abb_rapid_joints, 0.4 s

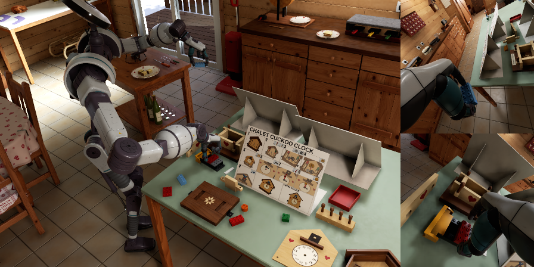R joints 58 67 -75 115 52 -40 19, 560 -261 65, -1 -3 -100, 80 61 -2, 47, tips 21 12 153, 21 104 154, 9 55 92. L joints 45 63 -22 128 60 -83 31, 574 298 353, 1 0 -100, -97 26 -1, 34, tips 21 -24 153, 21 -101 155, 8 -56 78. Torso joints 551. Base. Camera 446 -1797 1295, 3 82 -58, 99 -10 -9
T_ROB_R: MoveAbsJ [58.1,67.4,-75.2,115.3,52.2,-40.0,18.6], vmax, fine, tool0;
T_ROB_R: g_MoveTo 47.1;
T_ROB_R: Set_thumb [21.5,11.6,153.3];
T_ROB_R: Set_index [21.2,103.7,154.3];
T_ROB_R: Set_middle [8.9,54.6,92.4];
T_ROB_L: MoveAbsJ [45.2,62.9,-22.2,128.4,60.3,-83.1,30.8], vmax, fine, tool0;
T_ROB_L: g_MoveTo 34.2;
T_ROB_L: Set_thumb [21.3,-23.8,153.1];
T_ROB_L: Set_index [21.2,-100.8,154.6];
T_ROB_L: Set_middle [8.4,-56.0,78.5];
Set_torso [550.8];
Set_base [0.0,0.0,0.0];

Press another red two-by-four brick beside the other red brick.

T_ROB_R: MoveAbsJ [59.4,71.3,-73.6,116.2,56.9,-40.3,16.4], vmax, fine, tool0;
T_ROB_R: g_MoveTo 49.9;
T_ROB_R: Set_thumb [21.5,9.7,153.3];
T_ROB_R: Set_index [21.2,105.7,154.3];
T_ROB_R: Set_middle [8.9,54.6,92.6];
T_ROB_L: MoveAbsJ [45.2,62.8,-22.3,128.4,60.3,-83.1,30.8], vmax, fine, tool0;
T_ROB_L: g_MoveTo 18.8;
T_ROB_L: Set_thumb [23.8,-58.8,143.2];
T_ROB_L: Set_index [26.7,-64.1,146.7];
T_ROB_L: Set_middle [8.4,-55.4,79.1];
